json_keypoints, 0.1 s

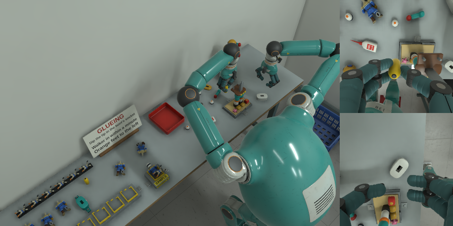R 358 -345 120, -1 -1 -100, -100 1 1, 29, tips 0 -24 130, 12 23 131, -12 22 130. L 429 -116 199, -1 0 -100, -3 -100 0, 8, tips 0 13 145, 12 -13 147, -12 -12 147. Base. Camera -266 797 1475, 47 -38 -80, -65 -76 -3
{"right": {"points": [358.7, -343.4, 240.2, 382.4, -344.8, 120.0, 333.3, -344.4, 120.4], "thumb": [0.0, -23.6, 129.7], "index": [11.5, 23.0, 131.0], "middle": [-11.5, 22.3, 130.5]}, "left": {"points": [429.7, -115.9, 318.7, 428.3, -130.4, 198.7, 429.3, -101.9, 198.7], "thumb": [0.0, 12.9, 145.3], "index": [11.5, -13.3, 146.6], "middle": [-11.5, -12.2, 146.9]}, "base": [0.0, 0.0, 0.000]}

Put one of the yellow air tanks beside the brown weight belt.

{"right": {"points": [358.5, -343.6, 240.3, 382.4, -345.0, 120.2, 333.0, -344.6, 120.5], "thumb": [0.0, -24.2, 129.8], "index": [11.5, 23.4, 131.0], "middle": [-11.5, 21.9, 130.4]}, "left": {"points": [427.8, -141.0, 322.0, 427.5, -151.7, 202.1, 428.1, -131.7, 202.0], "thumb": [0.0, 2.9, 141.3], "index": [11.5, -5.3, 143.7], "middle": [-11.5, -3.4, 143.8]}}
